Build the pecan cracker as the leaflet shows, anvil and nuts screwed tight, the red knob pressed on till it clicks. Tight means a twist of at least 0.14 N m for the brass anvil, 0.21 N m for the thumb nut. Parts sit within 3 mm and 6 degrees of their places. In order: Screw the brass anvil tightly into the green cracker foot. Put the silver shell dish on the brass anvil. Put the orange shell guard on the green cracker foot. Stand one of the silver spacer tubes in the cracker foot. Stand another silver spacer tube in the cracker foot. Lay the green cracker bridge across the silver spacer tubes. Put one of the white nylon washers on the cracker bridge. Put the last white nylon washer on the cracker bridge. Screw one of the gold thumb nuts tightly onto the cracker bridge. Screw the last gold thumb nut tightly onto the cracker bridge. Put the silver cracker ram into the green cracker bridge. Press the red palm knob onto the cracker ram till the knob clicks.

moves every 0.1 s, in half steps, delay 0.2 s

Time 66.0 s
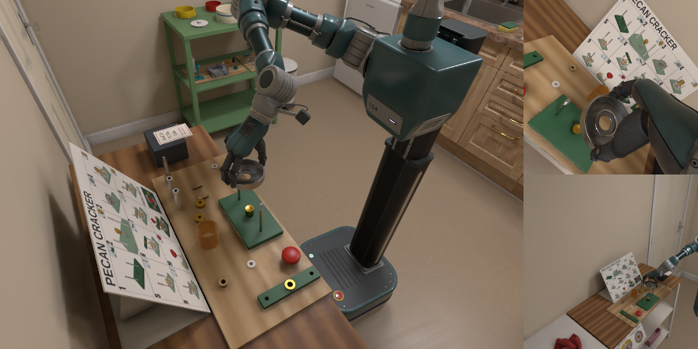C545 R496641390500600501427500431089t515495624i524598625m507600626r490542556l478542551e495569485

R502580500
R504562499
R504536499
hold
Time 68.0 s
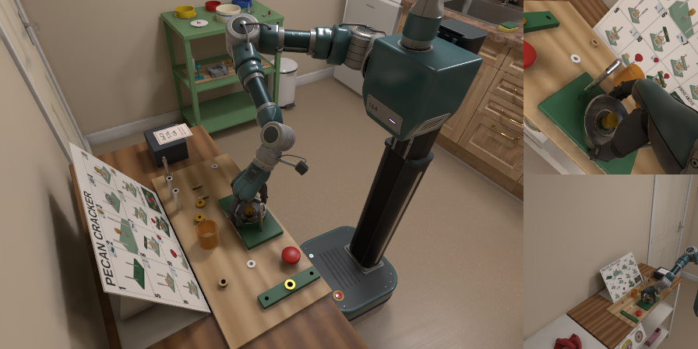C545 R497674389498600501429499429089t516495624i524598625m507600626r489543556l478542550e490589476

hold
hold
R502500500
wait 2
Rt500509501i499495501m500496500
Rt500499500i500499500m500499500
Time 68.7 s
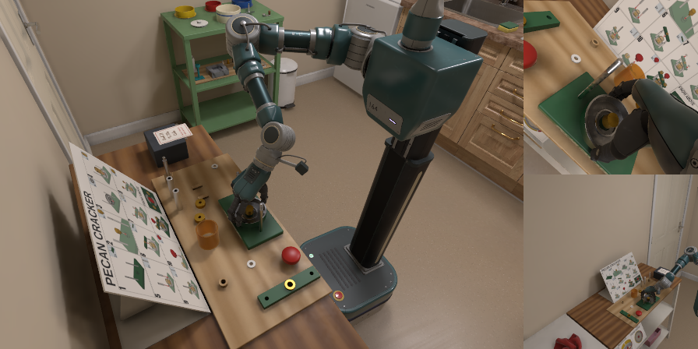C545 R497674389498600501429499429090t515495624i524599625m507601625r489543556l478542550e490590476

Ri500501500m500501500
Rt500498500i500501500m500502500
R504484499t500499500i500502500m500503500
R504468499t500498500i500503500m500503500
R502472498t500494499i500506499m500503500r500499504l500499503
R502490500t500495499m500503500
Rr500498507l501498506
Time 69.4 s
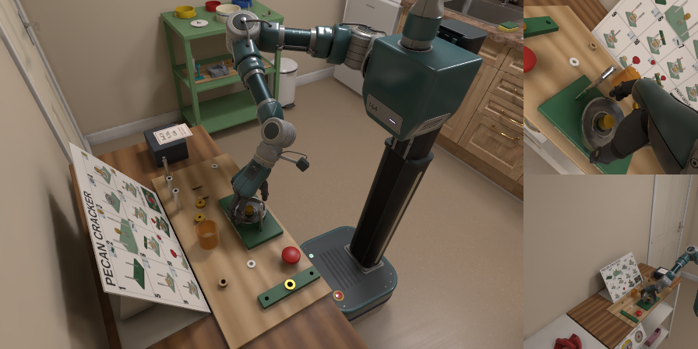C545 R497670389497600501429499429096t515491623i524603625m507604625r489543556l478542550e490588477

Rr500500504l501499503
Rt500501501i500500501r500501503
Rr500500502l500500502
Rr500500502
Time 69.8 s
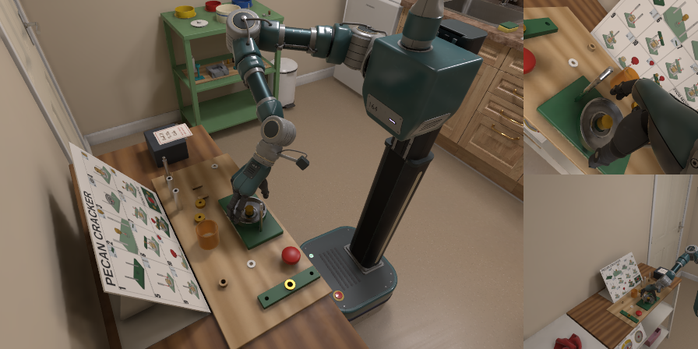C545 R497670389497600501429499429096t515487623i524607624m507606625r490541562l478540556e490587477

R502498498500502500500t500503501i500497501m500497500r500498503l501499503
R493496493498514500500t500508502i500493501m500492500
R484494487496526499500t500513501i500489500m500488500
R479492484496534499500t500508501i500494500m500499500l500500501
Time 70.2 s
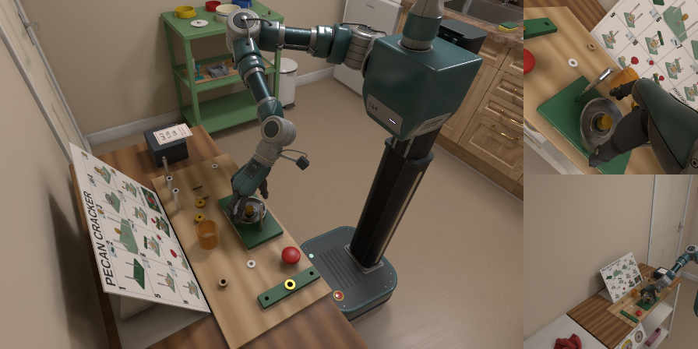C545 R497670389498600501428499430096t515489623i524603625m507605625r490541565l479539559e490587477

R477492484496538499500t500508501i500499499m500497500r500500499l500500499e499502471
R477492484496538499500t500499500i500504499m500498500r501500500l500500501e499502469
R477490484494538499500t500501499i500498499e502504468
R477492484494538499500t500500499m500496500l500500501
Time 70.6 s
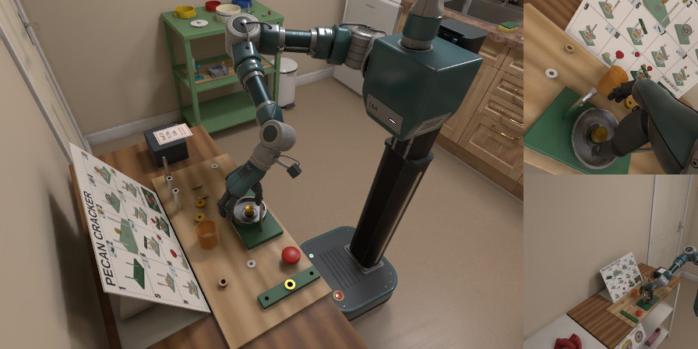C545 R492669386498600498413498451081t515501625i524595626m507598626r490540566l479539559e490588473

R477492484496538499500t500508501i500496501m500495500r499500499l500501499
R477490482496538501500t501524500i499489501m499486499r499500497l501500497
R477490484496538501500t500499500i499500500m500499500r499500500l501500500
R479492484494538499500i500503499m500503500r500500501l500500501
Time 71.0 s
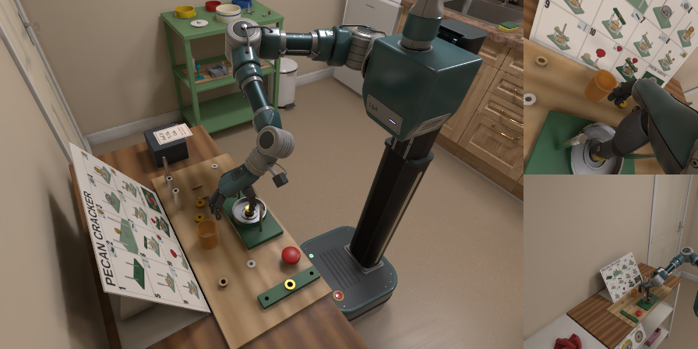C545 R486667382498600495403497476072t515505625i524592626m507592625r490540565l479539559e491589466

R478492486492538499500
R480492488490538500500t500494499
R482490489487536502500m500501500
R485490493483532503500
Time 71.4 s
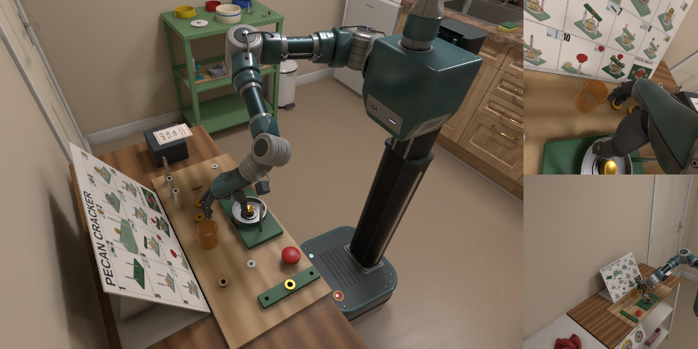C545 R481665379497600491400497504075t515502625i523592625m506592625r490540566l478539560e491591460

R488490498477530506500
R491490504474526509500
R497492508472522511500
R502492511470518511500
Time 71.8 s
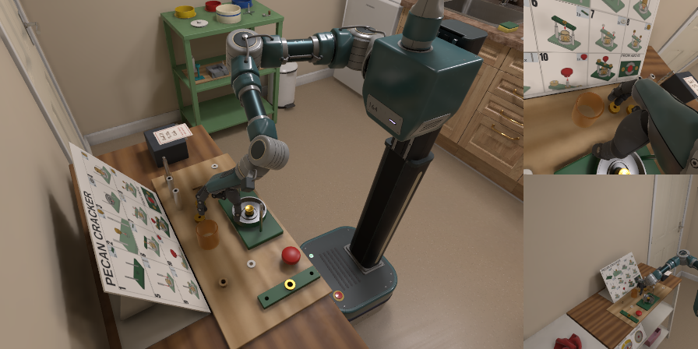C545 R477663377489597477405497530077t515501624i523593625m506592625r490540566l478539560e491593459

R506494513467516512500
R507492516465512514500
R509494516465510516500
R509496516465508516500
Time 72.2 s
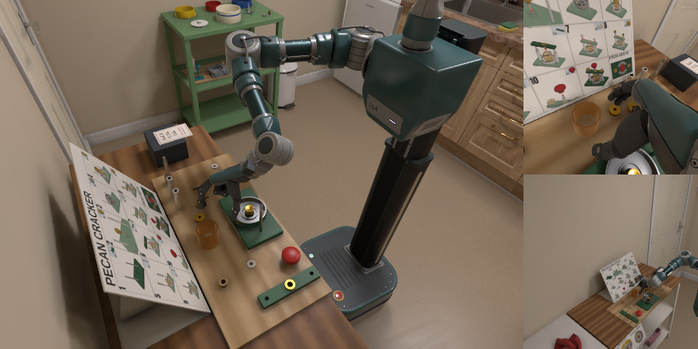C545 R477661379479589459409497541077t515501624i523593625m506592625r490540566l478539560e491596464

R507498516467508516500
R504504509467508514500
R503518505469508513500
R499536492476506510500e503536492
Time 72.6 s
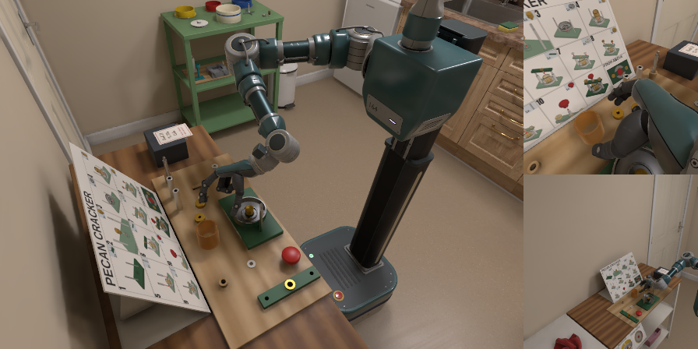C545 R477659381467574441411498546077t515501624i523593625m506592625r490540566l478539560e490600471

R495552483e505532474
R492526486e503518482
Re501506494
hold
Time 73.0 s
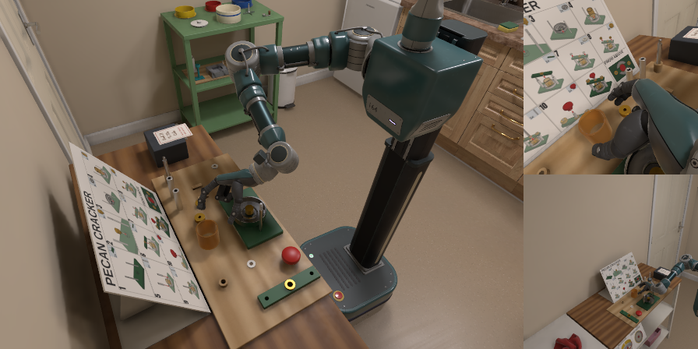C545 R475665378462565434413500550077t515501624i523593625m506592625r490540566l478539560e491606469

R503498496498500502500
hold
hold
R496508487
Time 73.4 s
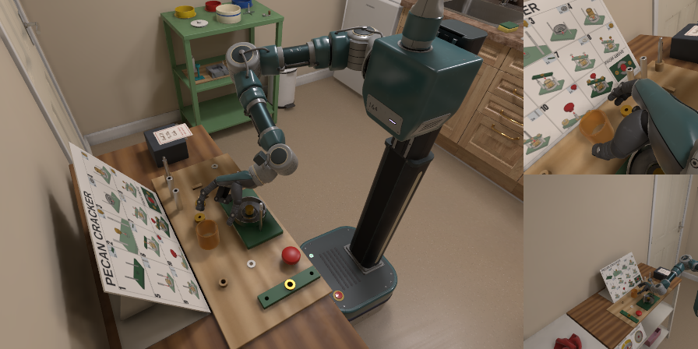C545 R475665378461563433413500550077t515501624i523593625m506592625r490540566l478539560e491606469

R490518478
R487522473
R488522475e504508476
R490518478e505506474
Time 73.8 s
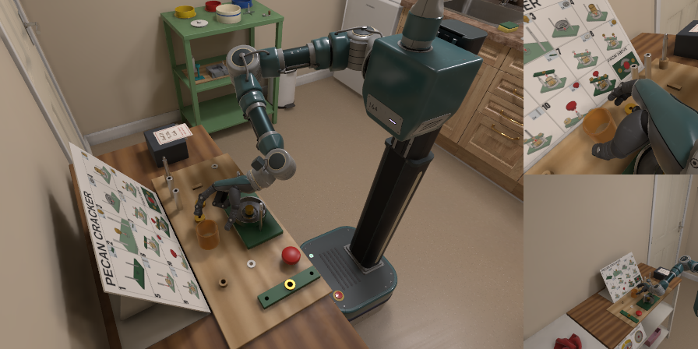C545 R473667375461563433413500550077t515501624i523593625m506592625r490540566l478539560e491607466

R491516480e504506478
R496510487e502506488
Re501502496
hold
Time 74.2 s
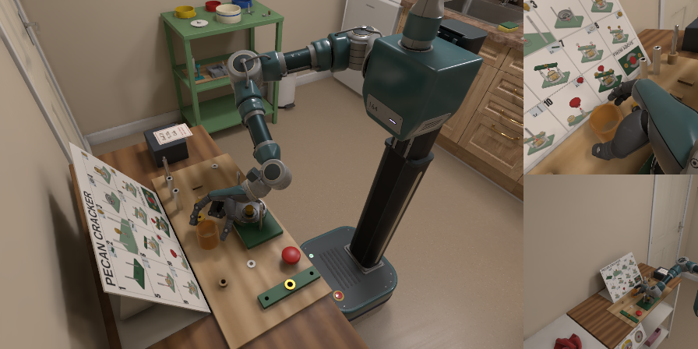C545 R470671370461563433413500550077t515501624i523593625m506592625r490540566l478539560e492609462

hold
Rt500503500i500497500m500497500
Rt500505500i500494500m500495500
Rt500505500m500495500
Rt500505500i500494500m500495500
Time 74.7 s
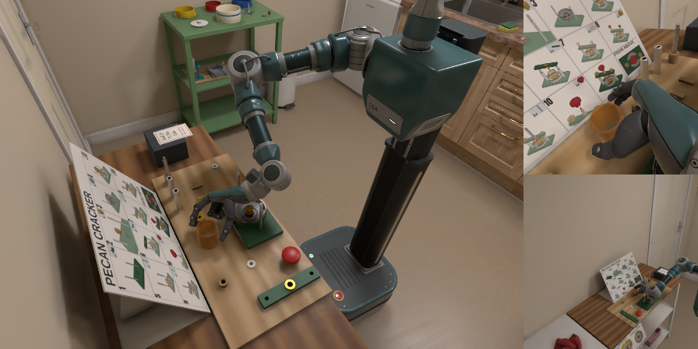C545 R470671370461563433413500550072t515503624i523590625m506590625r490540566l478539560e492609461

Rt500505500i500495500m500495500
Rt500505500i500495500m500495500
Rt500505500i500495500m500495500
Rt500504500i500495500m500495500
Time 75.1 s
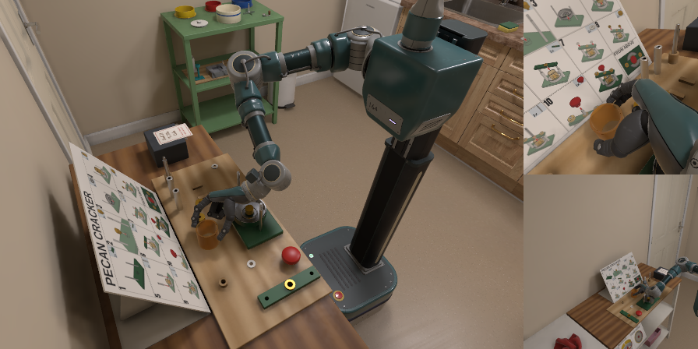C545 R470671370461563433413500550059t515509624i523583625m506584625r490540566l478539560e492609461

Rt500504500i500495500m500495500
Rt499500500i500499500m500499500
Rt500505500i500499500m500499499r500500499l501500499
Rt500510499i500497500m500497499r500500497l501500497
R504494499
R502472498i500495499m500495499r500500497l501500497
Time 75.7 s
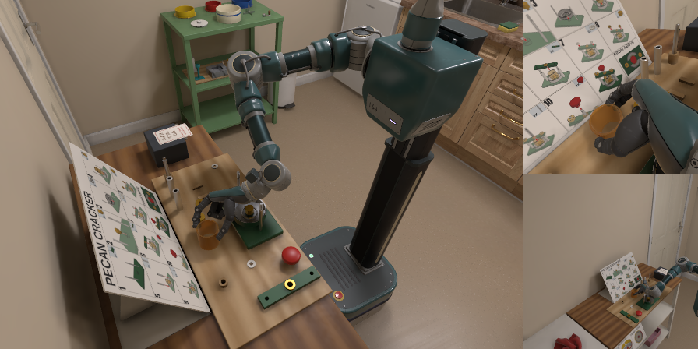C545 R470671370461563433413500550054t515511624i524580625m506580625r490540566l479539560e492609461

R502444500r500500497l501500497
R504418501500502500500
R509406504500504500500t501509499r500500497l500500498
R530410516500512500500i499496500r500501497l500500498e495446503
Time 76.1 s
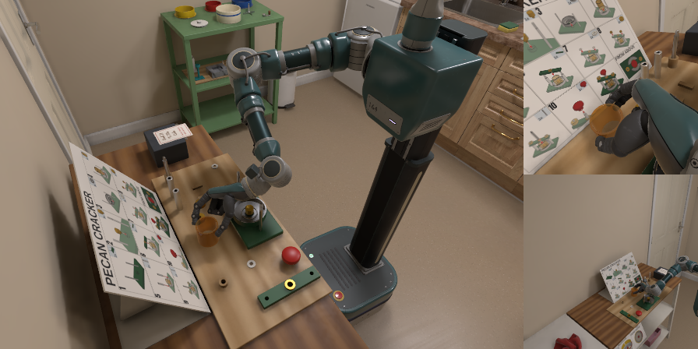C545 R470666370461563433413500550052t515513624i524579625m506580625r490540562l479539556e491606462

R552424528500520500500
R572452538500528500500r500501498l500501498
R581478545500536500500
R586498550500538500500
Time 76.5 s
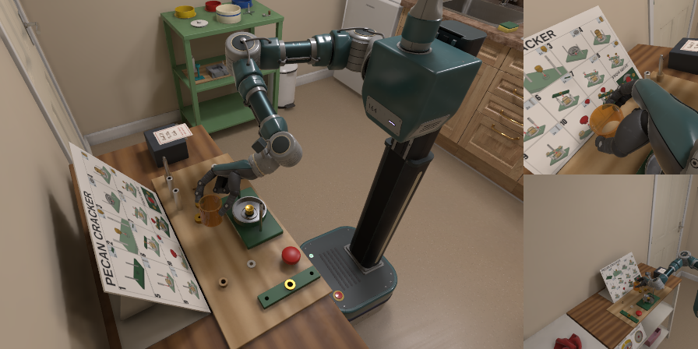C545 R477646375455563437419500558052t515513624i523580625m506580625r490540558l479539553e491596461

R584508550500538500500i500495500r500501499l500501499
R570532541500532500500e540374393
R550552529500524502500e537416407
R527562517500514500500t501509500r499501499l500501499
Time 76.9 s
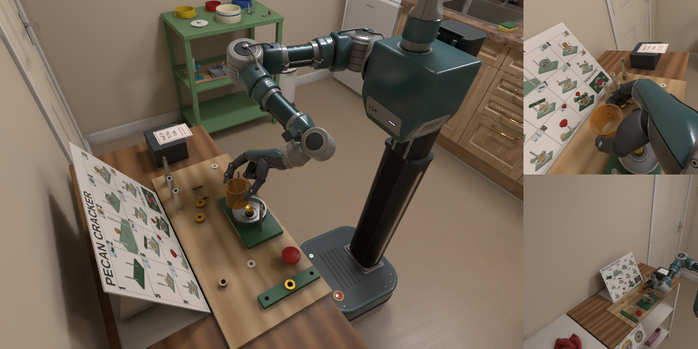C545 R491646385442563449434500575052t515513624i523580625m506580625r490541557l478541552e493595453

R511562508
R500534502
hold
hold
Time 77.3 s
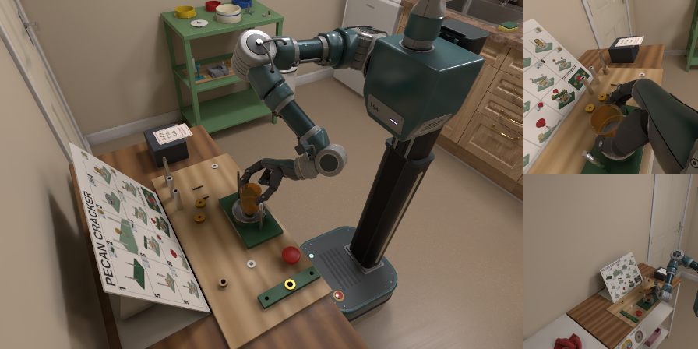C545 R497657389436563455443500582052t515513624i524579625m506580625r490542556l478542551e497588440

hold
R502500500
R499502504
R499504506
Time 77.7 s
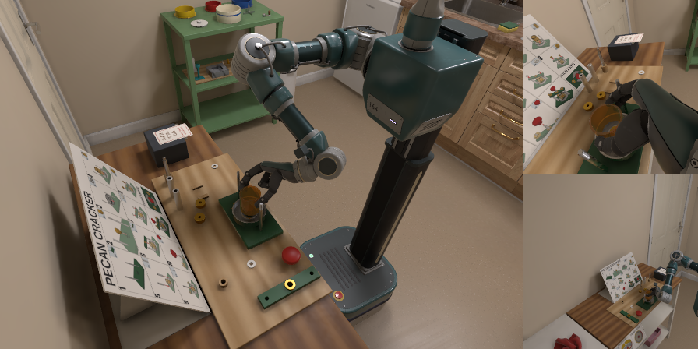C545 R497658389436563455443500582052t515513625i524579625m506580625r490542556l478542551e498589440

R499506504
R502508502502500502500
R502508500
R502510498
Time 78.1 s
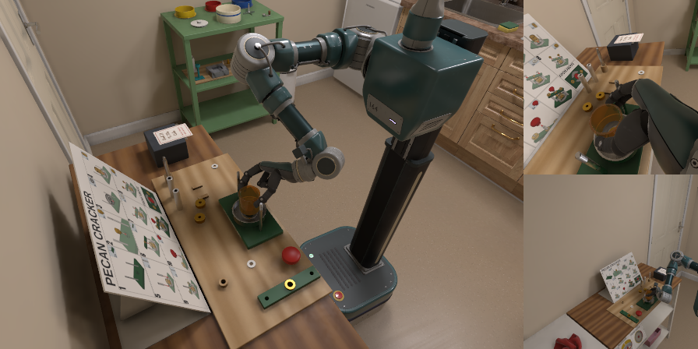C545 R497659390436563455443500582052t515513625i524579625m506580625r490542556l478542551e497589440

R502512498
R504512501
R504512501
R502512500
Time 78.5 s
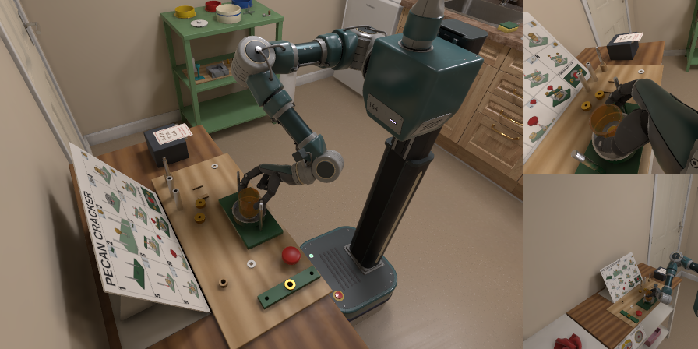C545 R496662390436563456443499582052t515513625i524579625m506580625r490542556l478542551e497591439

R502514498
R502514498
R502512500
R502506500
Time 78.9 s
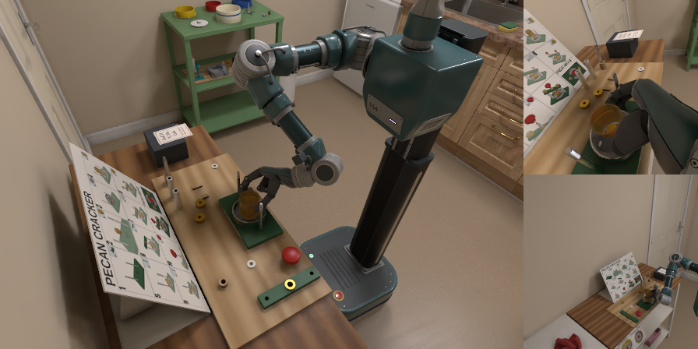C545 R497664390436563456443499582052t515513625i524579625m506580625r490542556l478542551e498592439

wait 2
Rt501505500i500498500m500498500
Rt499500500i500499500m500499500
Rt500499500i500501500m500501500
Rt500498500i500502500m500502500
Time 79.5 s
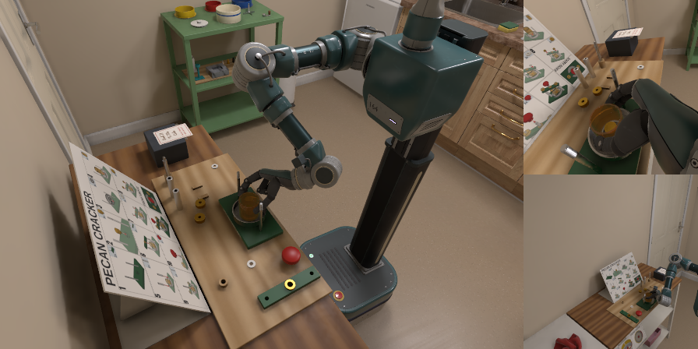C545 R496666391436563456443499582055t516511625i524581626m506581625r490542556l478542551e498594439

Rt500498500i500503500m500503500
Rt500497500i500503500m500503500
Rt500495500i500507500m500506500r500500503l500499503
Rt499495500r500499503
Rt499497500m500504500r500498507l501498506
Rl501499503
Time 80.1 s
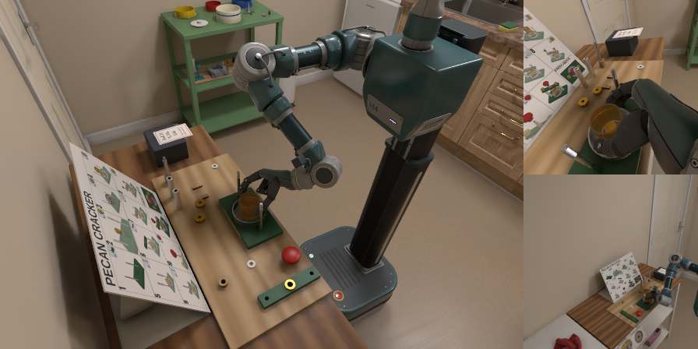C545 R496666390436563456443499582064t516507625i524586626m507586625r490542557l478541552e498594439

R511490504l500500503
R526474515r500500502l500500502
R531448518r500500502
R524424513r500500502e506424501
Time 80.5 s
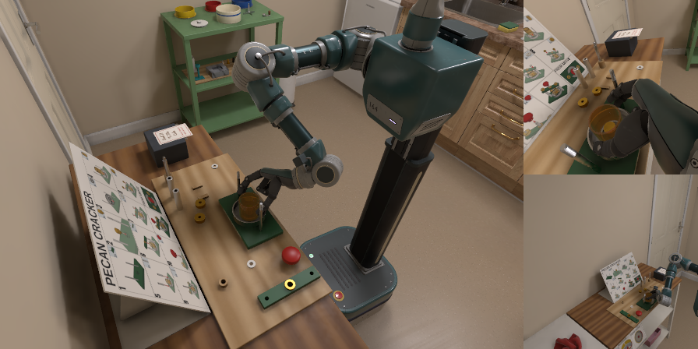C545 R498665391436563456443499582069t515505625i524588626m507588625r490540563l478540557e498593439

R511420504r500500502l501500501e518396493
R506432499500500500500e519410497
R504456499e509450506
R502480500l500499501
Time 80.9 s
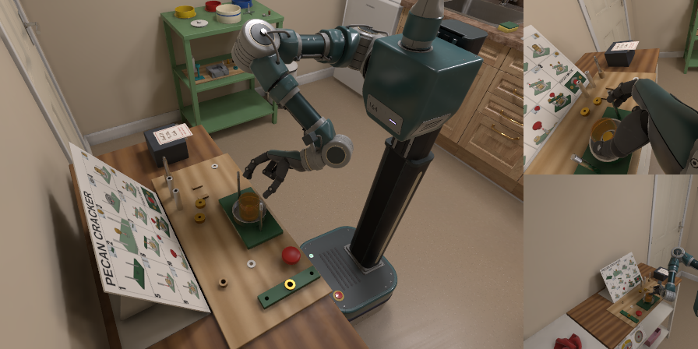C545 R501650394436562456443499582069t515505625i524588626m507588625r490540566l478540558e499580439

hold
hold
hold
Ri499501500m500499500
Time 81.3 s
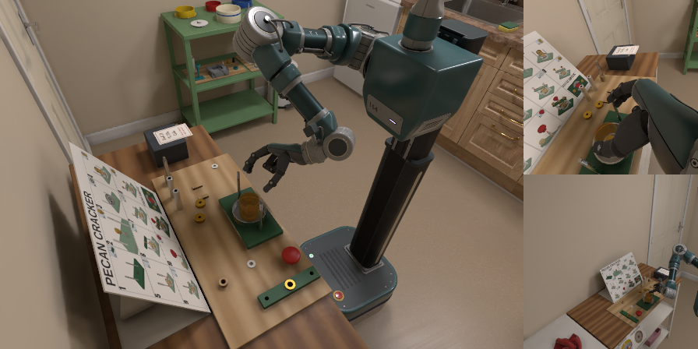C545 R501647394436563456443499582069t515505625i524588626m507588625r490540566l478539559e500574439

Rt500496500i498505500m499489498
Rt500490500i495511500m498467481
Rt500485499i494515499m499460463
Rt500487498i493511498m501469458
Ri496506498m501487472
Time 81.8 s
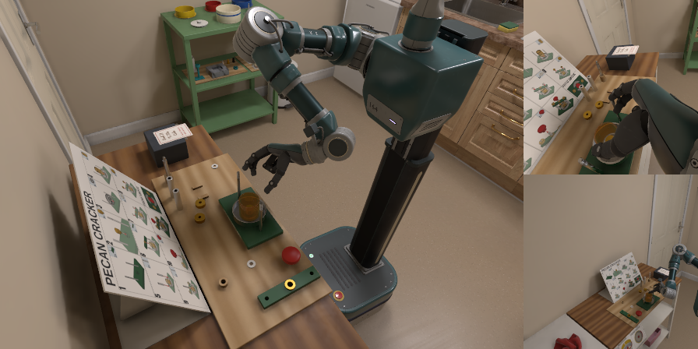C545 R501647394436563456443499582068t515498625i521597626m505564614r490540566l478539559e500574439

hold
Rm500499494
Rm500501495
hold
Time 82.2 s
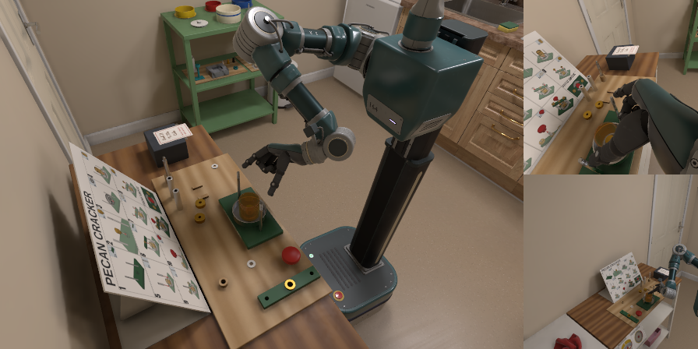C545 R501647394436563456443499582072t515488623i515606624m506543578r490540566l478539559e500574439

hold
hold
R502498498
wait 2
R485492503500504500500t500508502i499490502
R464486508500508500500t500514502i499485502
R439488513500510500500t500516501i500483501
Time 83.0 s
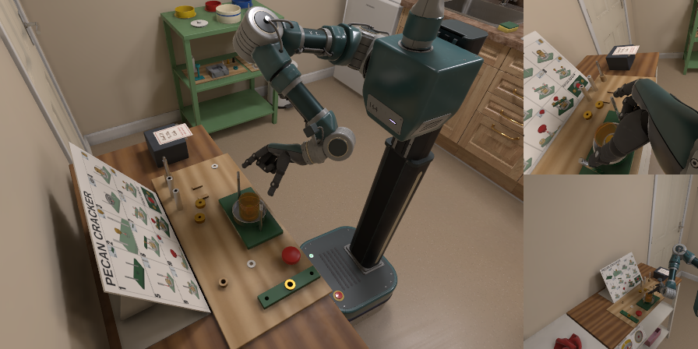C545 R501646394436563456443499582072t515488623i515606624m506544574r490540566l478539559e500573440

R420494518500514500500t500511500i500488500
R409498520500516500500t500509499i500489500
R407500520500516500500t500511500i500487500
R407498520500516500500t500513500i500488500
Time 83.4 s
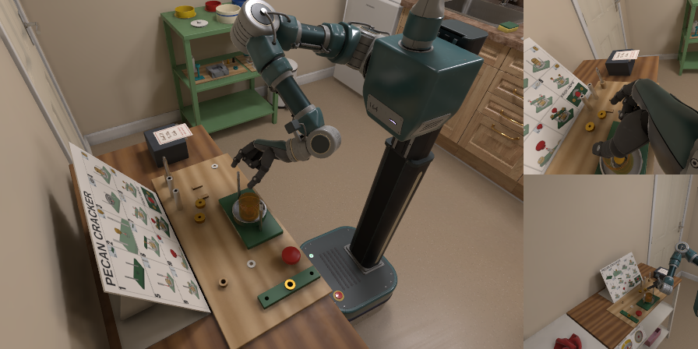C545 R489645396433563461449500586047t515504625i515587625m506544574r490540566l478539559e498571447

R409500520500516502500t500512500i500490500
R416512517498514502500t500509500i500495500
R428532513500512500500t500501500i500496500
R448554505500508500500t501513497i502483496m500500498r500500498l501500498
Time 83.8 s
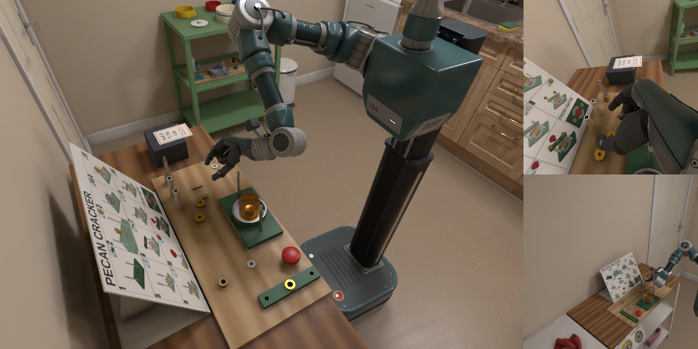C545 R469645401429563469459500591027t515517624i515574625m506544574r490540566l478539559e496571455

R467568494t500502500i500498500m500500501r501500500l501500500
R474558489t501509498i501493498m501500500r500500499
R475536489t500496501i499508502m500500502r500500501l500500501
R485516493i499505501
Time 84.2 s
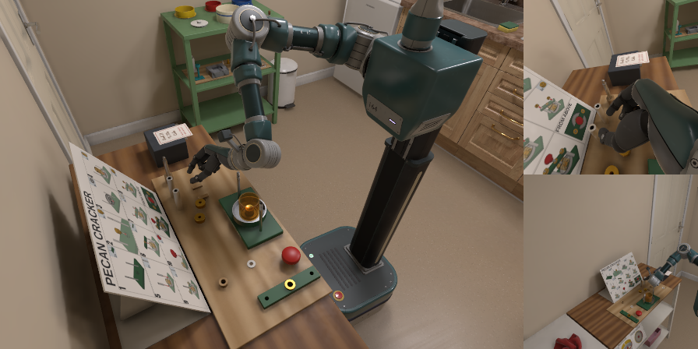C545 R456657402427563473465500594013t515526624i516564624m506544573r490540565l479539559e494581454

hold
hold
hold
hold
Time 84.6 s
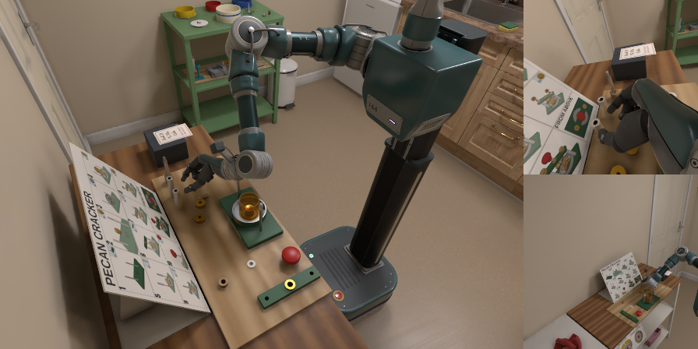C545 R452660400427563473465500594018t515524624i515569625m506544575r490540566l479539559e493583453

hold
R489512492
R476526486502500500500e500530488
R472530485e497544493
R475524489e497540495
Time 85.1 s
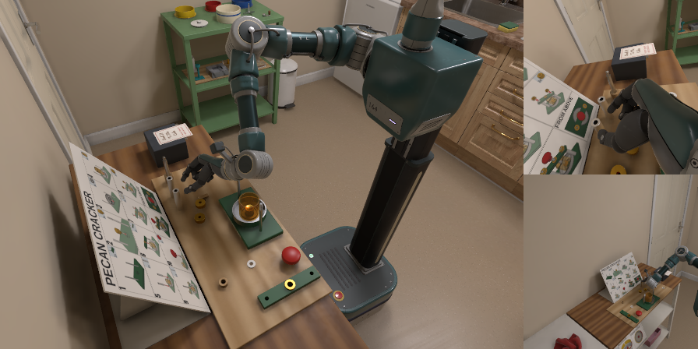C545 R452661400427563472465500594019t515523624i515570625m506544575r490540566l479539559e493584453

R485512495
hold
hold
hold
